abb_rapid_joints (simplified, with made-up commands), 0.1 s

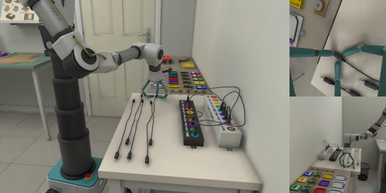R joints 30 3 -73 87 36 -74 159, 407 222 -15, -1 36 -93, 3 -93 -36, 28, tips 0 -20 168, 18 10 167, -18 10 167. Torso joints 515. Base. Camera 611 -817 426, -24 90 -38, 97 25 0
MoveAbsJ [29.5,3.3,-72.5,87.3,36.0,-73.6,159.3], v10, fine, tool0;
g_MoveTo 27.6;
Set_thumb [0.0,-20.1,167.8];
Set_index [17.5,10.0,167.3];
Set_middle [-17.7,9.9,167.3];
Set_torso [514.6];
Set_base [0.0,0.0,0.0];

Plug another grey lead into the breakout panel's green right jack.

MoveAbsJ [28.2,2.3,-70.9,86.5,34.7,-74.3,157.9], v80, fine, tool0;
g_MoveTo 19.0;
Set_thumb [0.0,-15.1,167.8];
Set_index [13.4,7.5,167.3];
Set_middle [-14.4,8.4,167.6];
Set_base [0.0,-0.1,0.0];
